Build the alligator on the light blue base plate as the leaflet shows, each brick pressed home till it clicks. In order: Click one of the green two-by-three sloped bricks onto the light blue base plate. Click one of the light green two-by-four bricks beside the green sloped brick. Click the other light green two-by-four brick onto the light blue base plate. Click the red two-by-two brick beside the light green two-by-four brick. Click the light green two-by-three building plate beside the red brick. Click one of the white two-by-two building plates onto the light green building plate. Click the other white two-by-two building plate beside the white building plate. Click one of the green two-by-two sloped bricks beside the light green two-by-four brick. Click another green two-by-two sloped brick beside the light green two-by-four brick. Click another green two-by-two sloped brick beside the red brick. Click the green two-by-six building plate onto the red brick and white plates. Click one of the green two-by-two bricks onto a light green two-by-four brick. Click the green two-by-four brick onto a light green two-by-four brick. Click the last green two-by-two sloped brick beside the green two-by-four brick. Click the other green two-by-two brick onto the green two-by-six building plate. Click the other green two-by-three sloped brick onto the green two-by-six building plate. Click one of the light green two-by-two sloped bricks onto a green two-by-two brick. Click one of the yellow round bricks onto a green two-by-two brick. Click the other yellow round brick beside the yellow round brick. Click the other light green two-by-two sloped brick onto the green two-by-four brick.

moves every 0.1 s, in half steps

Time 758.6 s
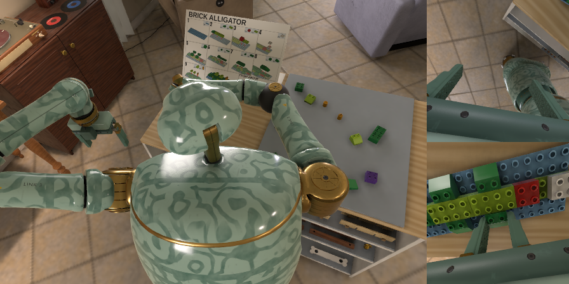C555 R458710410501600499597499477030e528655394 L398668371501600500600499495110e359609309

hold
R501504498
R501512498
R501518498
R501518498
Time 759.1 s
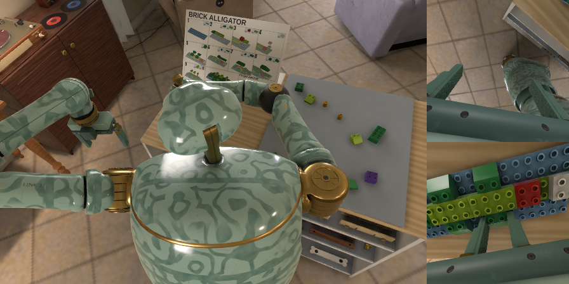C555 R458711410500600499597500477030e528656394 L398668371500600500600500495110e359609309

hold
hold
R501508498
R501504498499500497510
hold
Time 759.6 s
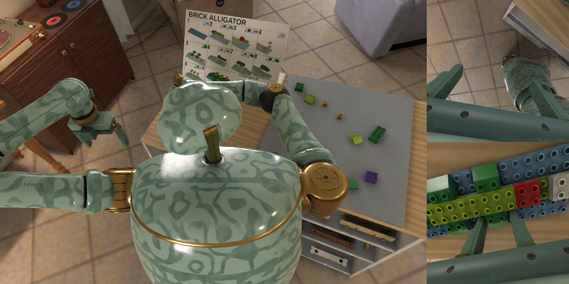C555 R458712410501600499597499477040e528656394 L398668371501600500600499495110e359609309

hold
hold
hold
hold
R500474500
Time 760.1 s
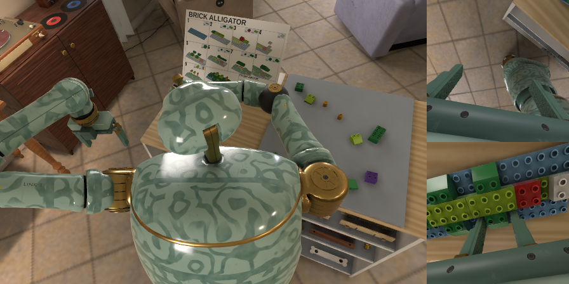C555 R458711410501600499597498477040e528656393 L398668371501600500600499495110e359609309

R507454497500498500500e511480502
R537452489500494500500
R570462483500490500500
R592476479500486500500
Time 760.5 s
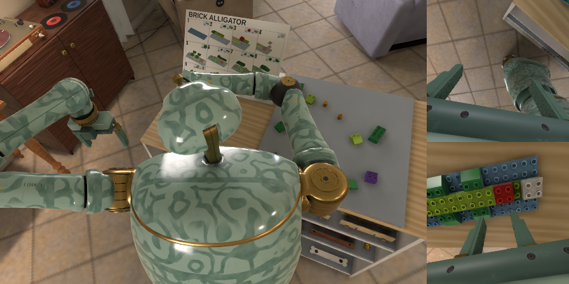C555 R468702408501600500598499482040e536651395 L398668371501600500600499495110e359610309

R602488475500484500500
R608496477500484500500
R608498480498486499504
R607500482498486499500
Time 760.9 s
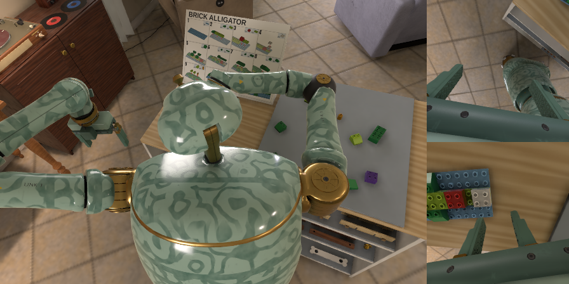C555 R491701403500600500600500494044e560650394 L398668371501600500600499495110e359610309

R607500482498484499500
R609500483498484499500
R610502486499486497500
R611502484499486497500
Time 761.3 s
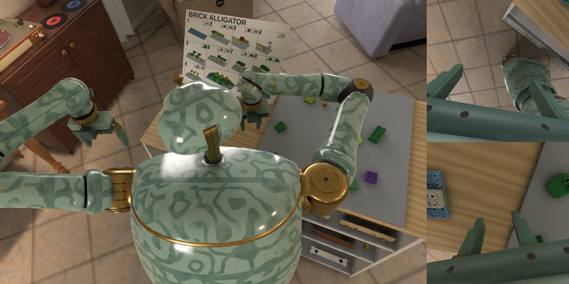C555 R515701400500600500600500505044e582649386 L398668371501600500600499495110e359610309

R611500484498484499500
R607500482500484500500
R608500477501484498500
R609500473499484497500
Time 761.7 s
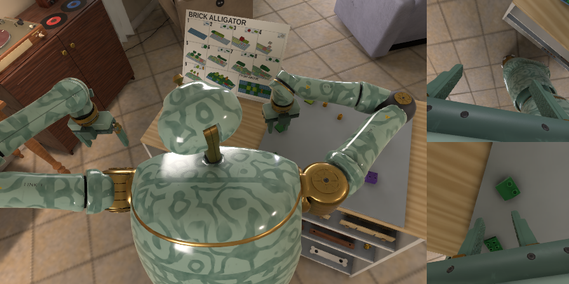C555 R538701395500600501599500517044e602648370 L398668371501600500600499495110e359610309

R606500469498486499500
R604500465498486499500
R603500459499484497500
R597500458499484497500
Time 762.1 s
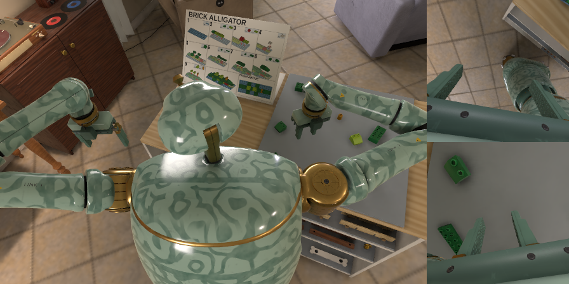C555 R560701388500600501596500528044e617648347 L398668371501600500600499495110e359610309

R590500457498486499500
R576500460498490499500
R562500467498492499500
R547500474498492499500
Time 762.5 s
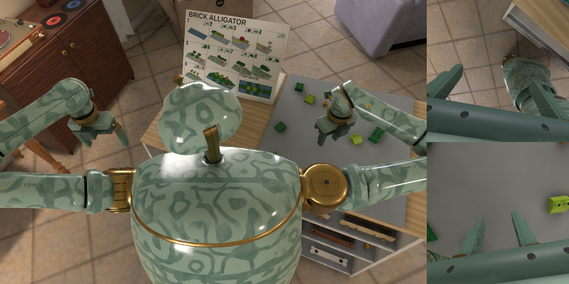C555 R575701380499600500593501535044e622650327 L398668371501600500600499495110e359610309

R532500481
R517500490501498498500
hold
hold
hold
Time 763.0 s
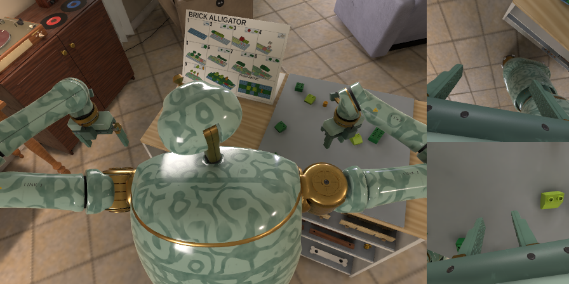C555 R578701378500600501593500537044e623651321 L398668371501600500600499495110e359609309

B499502500
B497510500
B493521500
B490531500
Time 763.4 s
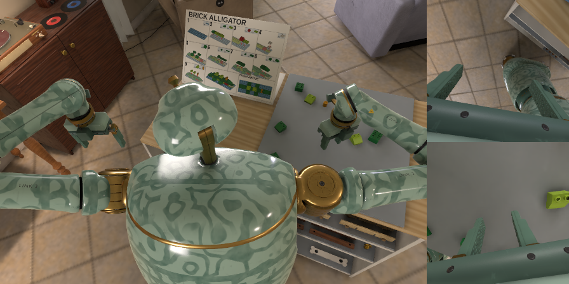C555 R574701377500600500593500537044e618651320 L394668370500600500600500495110e355609307

B488539500
B486545500
B484547500
B484548500
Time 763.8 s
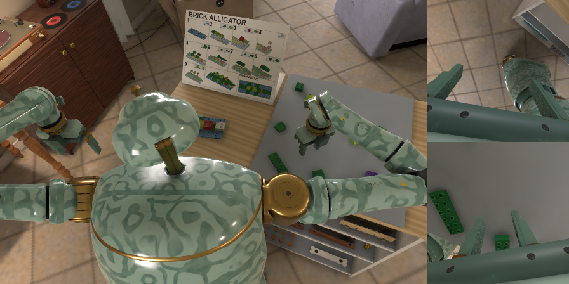C555 R555701372500600500593500537044e599651315 L374668365500600500600500495110e336609302

B485546500
B487540500
B489533500
B492524500
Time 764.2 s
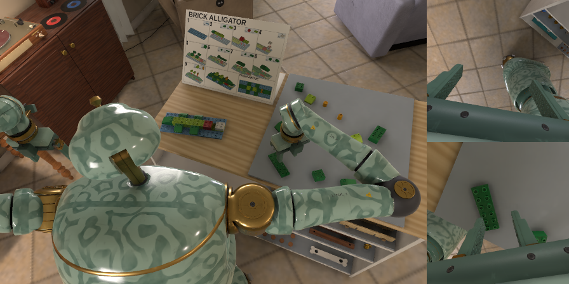C555 R537701367500600500593500537044e581651310 L356668360501600500600499495110e318610298

R503500499 B496512500
hold
hold
hold
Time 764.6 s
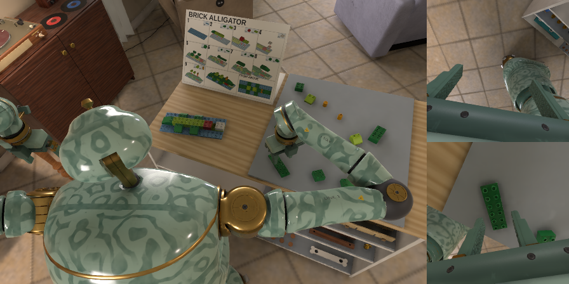C555 R534701366500600500593500537044e578651309 L354668359500600500600500495110e315610297

hold
hold
R500502500
R494518501
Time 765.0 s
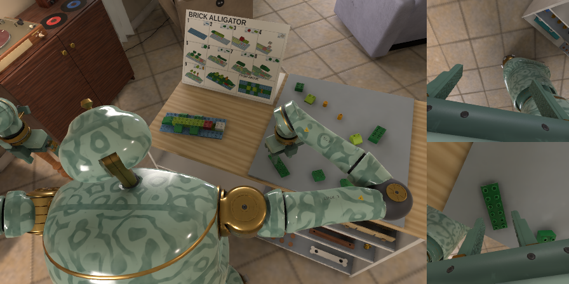C555 R534701366500600500593500537044e578651309 L353668359500600500600500495110e315609297

R491536503
R493540503
R497532501
R500522500
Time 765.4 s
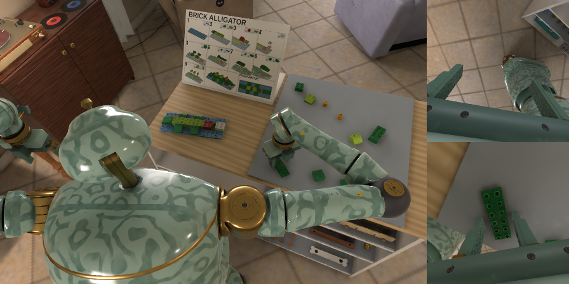C555 R533709367500600500593500537044e578652311 L354668359500600500600500495110e315609297

R500514500
R501508498
R501504498
hold
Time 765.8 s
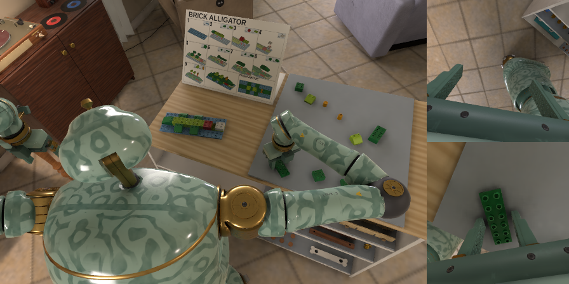C555 R533712367500600500593500537044e578652311 L354668359500600500600500495110e315609297

hold
R498498499500500500460
R498498499500500500460
R500498500500500500461
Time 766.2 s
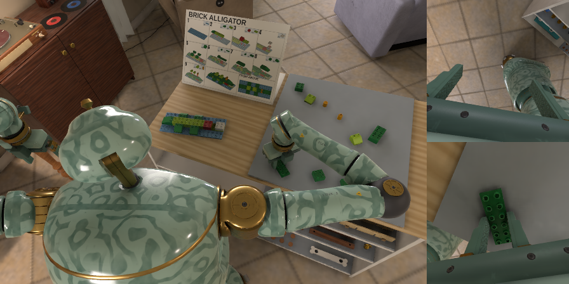C555 R532711367500600500593500537030e578652311 L353668359500600500600500495110e315609297

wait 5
R498500499
hold
hold
hold
R497478501500498500500
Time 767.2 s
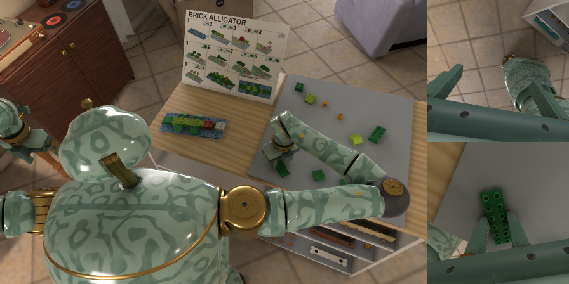C555 R532712367500600500593500537030e578652311 L353668359500600500600500495110e315609297

R492456504500494500500
R471448521500482500500
R447454541500472500500
R430468556500466500500
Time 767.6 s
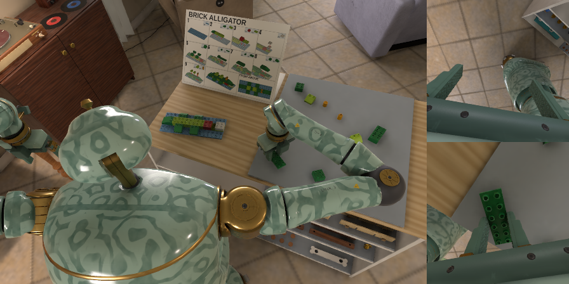C555 R526702372500600500588500548030e577650320 L354668359500600500600500495110e315609297

R423482563500464500500e470480608
R421492565502462501500
R421496565502462501500
R420498564502464501500
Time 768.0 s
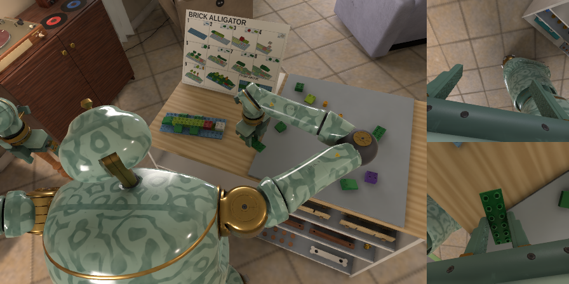C555 R509699386500600500571500571030e568646344 L354668359500600500600500495110e315609297

R420500564502464501500
R421500565502462501500
R420500567502462501500
R421500565502464501500
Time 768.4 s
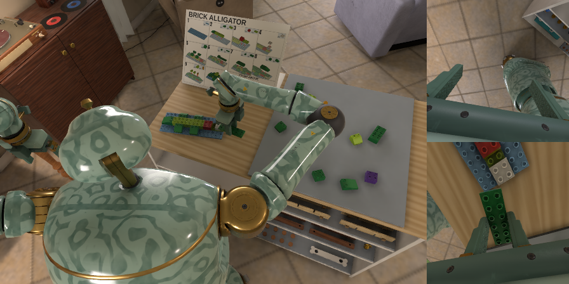C555 R492700400500600500548500588030e553645362 L354668359500600500600500495110e315609297

R426502561502466501500
R437506553502470501500
R449512543502476501500
R466518528503484502500
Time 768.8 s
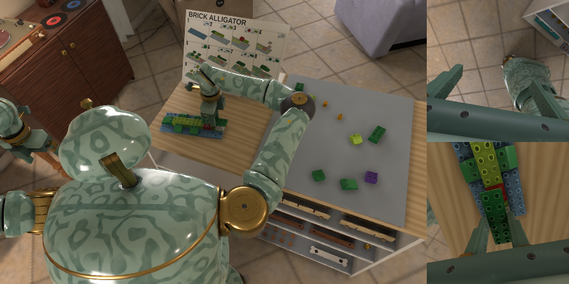C555 R478701412500600499527501596030e538644373 L353668359500600500600500495110e315609297

R483520515502492501500
R495514507502496501500
hold
hold
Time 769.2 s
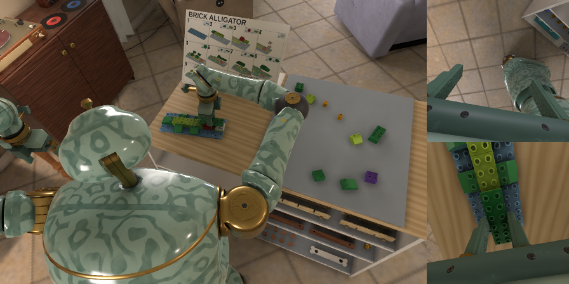C555 R476704414499600500523500597030e536646374 L353668359500600500600500495110e315609297

hold
R499508497500502500500
R499516497
R499514497
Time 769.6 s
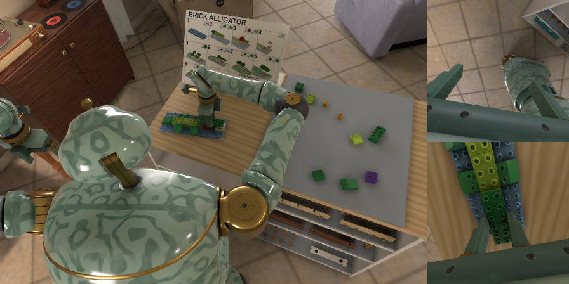C555 R475706414499600501524500597030e536647374 L353668359501600500600499495110e315609297

R501506498
R501502498
hold
R501500498
R501502498
R501504498
R501506498
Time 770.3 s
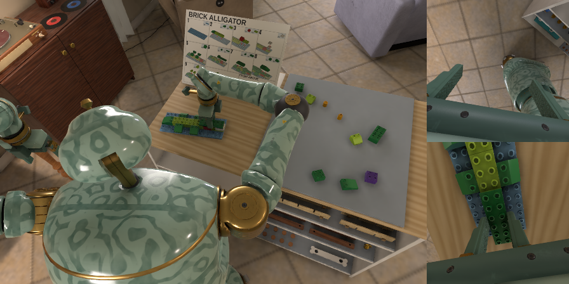C555 R476707414499600501524500597030e537647374 L353668359501600500600499495110e315609297

R501518498
R501528498
R501530498
hold
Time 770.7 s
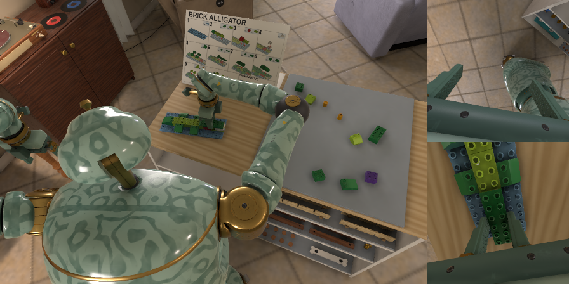C555 R476708414499600502524499597031e537648374 L353668359501600500600499495110e315609297

hold
hold
R501524498497500498500
R501526498495500497500
hold
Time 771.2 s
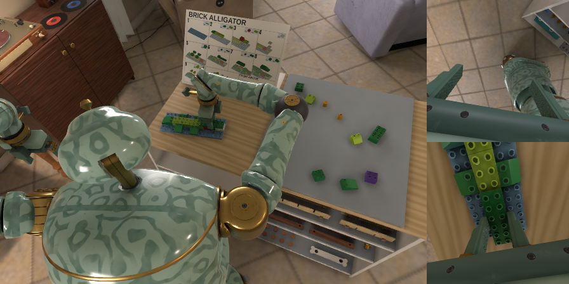C555 R476708414500600500524500597031e536648374 L353668359501600500600499495110e315609297

hold
R501514498
R502504497498500499510
R501502498498500499509
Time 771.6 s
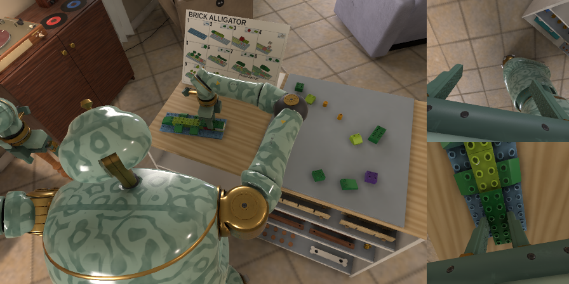C555 R476708413500600500524500597040e536648375 L353668359501600500600499495110e315610297

hold
hold
R501498498
hold
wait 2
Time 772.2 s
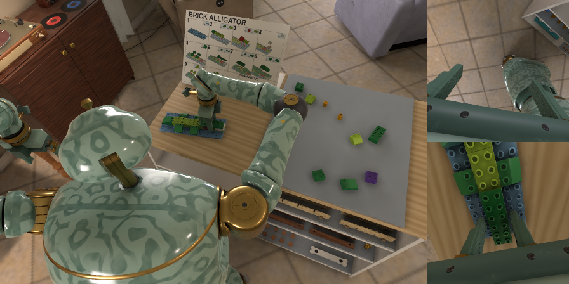C555 R476708414500600499524501597039e536648375 L353668359500600500600500495110e315609297

R505478496
R514460490500498500500
R539460471500494500500
R566472453500490500500
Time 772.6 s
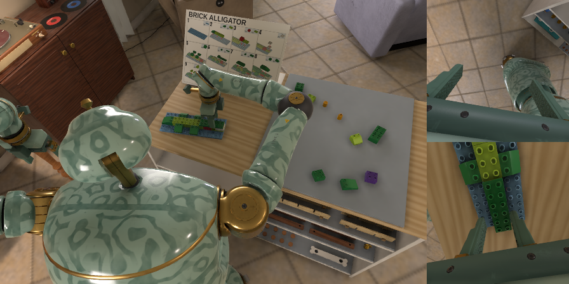C555 R480702411500600500522500598039e540644372 L353668359501600500600499495110e315609297

R584486441500488500500
R592494437500488500500
R592498437498488499500
R593498435498488499505
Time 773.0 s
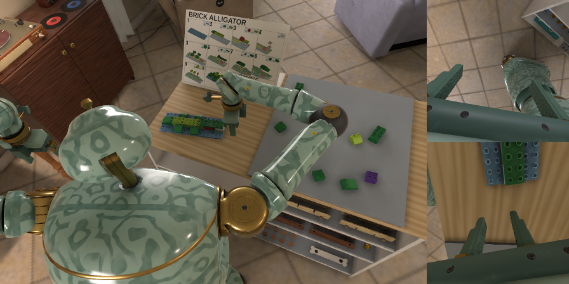C555 R499700398500600500513500599039e558643357 L353668359501600500600499495110e315610297

R593500435498488499500
R595500436498488499500
R595500436498488499500
R593500435499488497500
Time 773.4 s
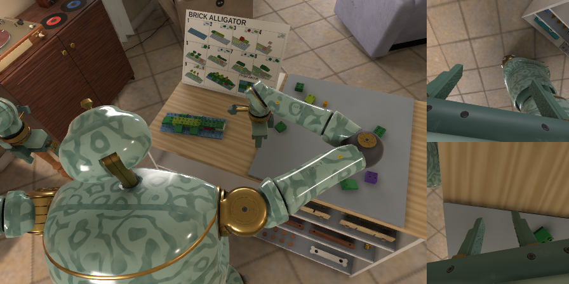C555 R519700384500600500504500600044e572645335 L353668359501600500600499495110e315610297

R594502434499488497500
R593500435498488499500
R594500434498486499500
R593500435498486499500
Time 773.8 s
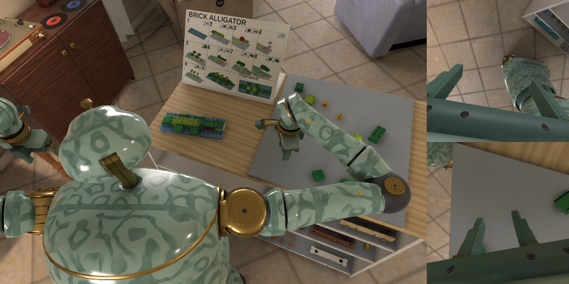C555 R539700370499600501494499600044e578651309 L354668359501600500600499495110e315610297

R591502439499488497500
R587504441498490496500e492528409
R575506447497492498500e488524426
R561508457498492499500e486518442
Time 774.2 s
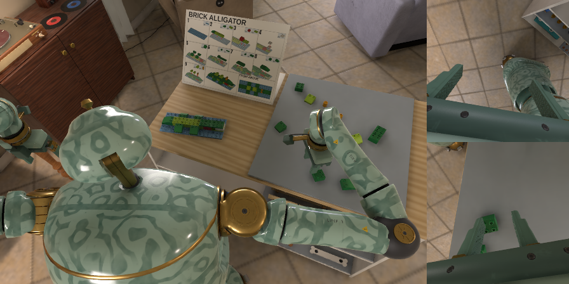C555 R557701358500600500486500599044e576657289 L354668359501600500600499495110e315610297

R541514472
R524520483498498499500
R512514494
R504504498
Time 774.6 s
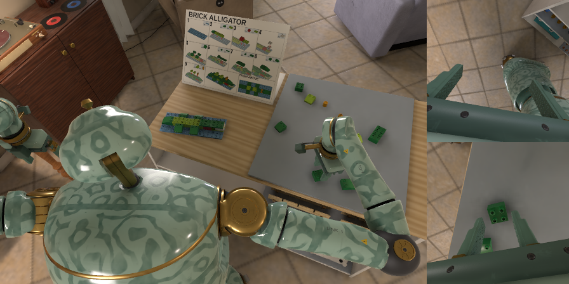C555 R563704354500600500483500599044e575658283 L354668359501600500600499495110e315610297

hold
hold
R500518500501498498500
R500534500
R498532499500498500500
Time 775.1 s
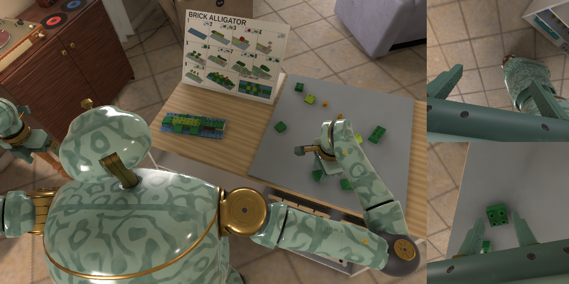C555 R563708354501600500483500598044e575659283 L353668359500600500600500495110e315610297

R498520499
R500508500
hold
hold
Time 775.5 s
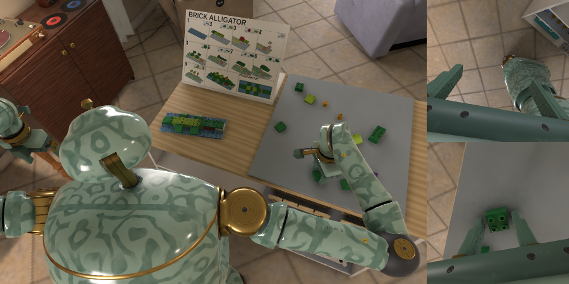C555 R563710354500600500482500598044e575659283 L353668359500600500600500495110e315610297

R500498500500500500460
R500498500500500500460
R498500499500500500467
hold
hold
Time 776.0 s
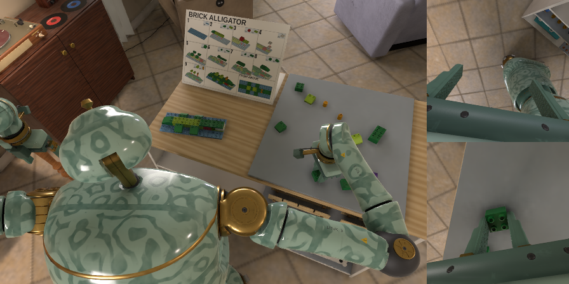C555 R562710354500600500482500598030e575659283 L353668359500600500600500495110e315610297

hold
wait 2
R499478502
R492456504500502500500
R471446521500504500500
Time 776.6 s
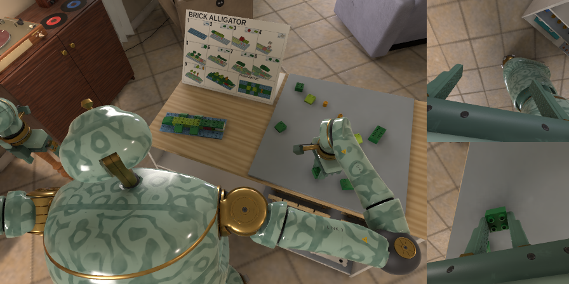C555 R561704355500600500483500599030e575658284 L354668359500600500600500495110e315610297

R448450540500508500500
R430466556500510500500
R420482564500510500500
R413492566500510500500
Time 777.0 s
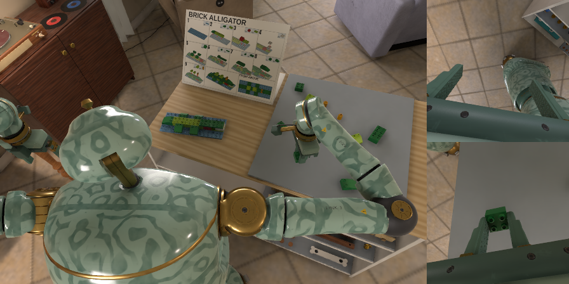C555 R546698367502600499490501600030e578653301 L354668359500600500600500495110e315610297

R411496565501510503500
R413498564501510503500e488466606
R413500564502510501500e479466605
R411500562502510501500e469472605
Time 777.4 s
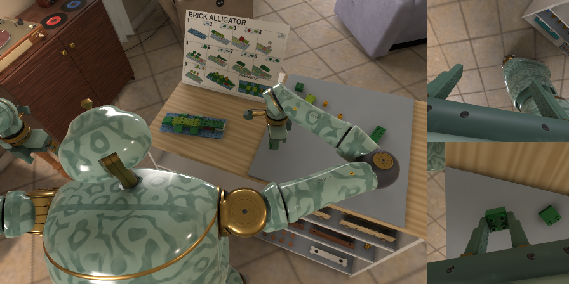C555 R527698381502600499498501600030e575646326 L354668359500600500600500495110e315609297

R409500561502510501500e460478604
R409498559502510501500
R407498555502510501500
R405500554502510501500
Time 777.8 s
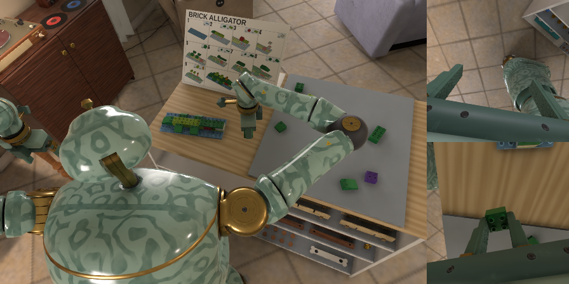C555 R507698394502600499506501600030e564642348 L353668359500600500600500495110e315610297

R405500554502510501500
R403500552502510501500
R404500551502510501500
R404500548501510503500
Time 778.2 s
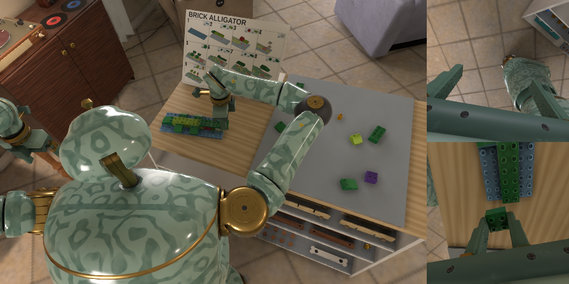C555 R486698405502600498513501599030e548641366 L353668359500600500600500495110e315610297

R402500547501510503500
R406504545502510501500
R411506541502510501500
R426510534502508501500
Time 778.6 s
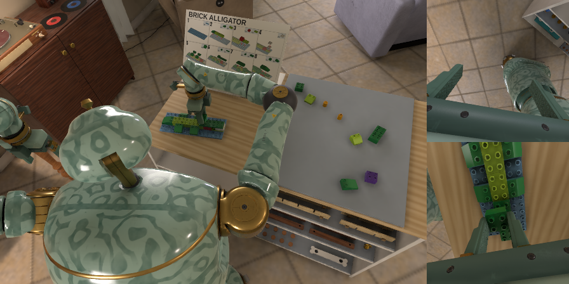C555 R466699414502600498521502598030e529642377 L353668359500600500600500495110e315610297

R442514528502506501500
R463522518502504501500
R482524509
R494516505502502501500
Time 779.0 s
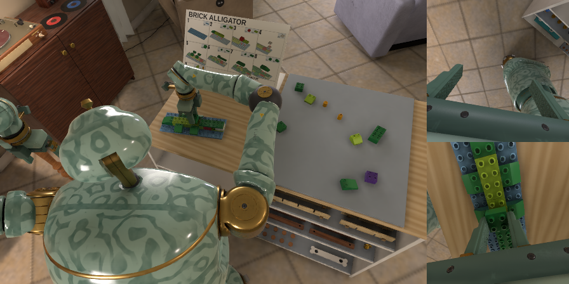C555 R459703417502600498523501597030e519644381 L353668359500600500600500495110e315610297

hold
hold
hold
R507504500
R513508499
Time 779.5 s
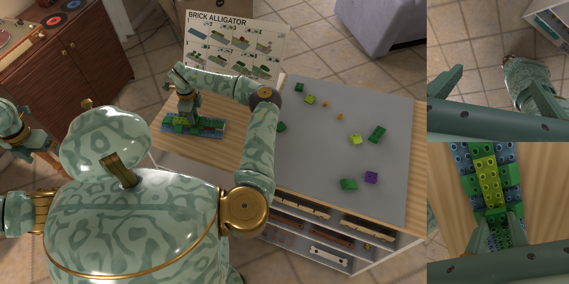C555 R459704418502600499524501597030e520645381 L353668359501600500600499495110e315610297

R510508500
R506506499
hold
R499502497
